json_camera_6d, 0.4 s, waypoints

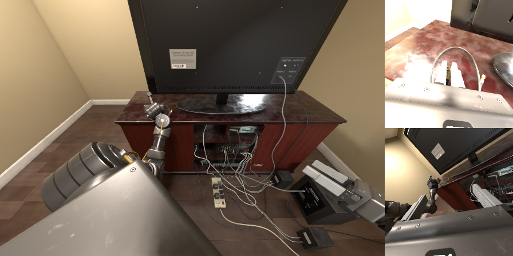R 345 113 362, -51 -51 69, 79 4 62, 110. L -257 -138 853, -31 -24 92, 95 -10 29, 12. Head 45 41. Camera 1160, 0 -75 -66
{"right": {"position": [0.345, 0.113, 0.362], "rotation": [0.340, -0.858, -0.384, 0.787, 0.036, 0.616], "gripper": 0.110}, "left": {"position": [-0.257, -0.138, 0.853], "rotation": [-0.021, -0.965, -0.260, 0.951, -0.100, 0.294], "gripper": 0.012}, "head": [0.780, 0.722]}

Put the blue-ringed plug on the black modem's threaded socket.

{"right": {"position": [0.345, 0.113, 0.362], "rotation": [0.340, -0.858, -0.384, 0.787, 0.036, 0.616], "gripper": 0.110}, "left": {"position": [-0.181, -0.123, 0.821], "rotation": [0.413, -0.882, -0.225, 0.846, 0.281, 0.453], "gripper": 0.000}, "head": [0.782, 0.721]}
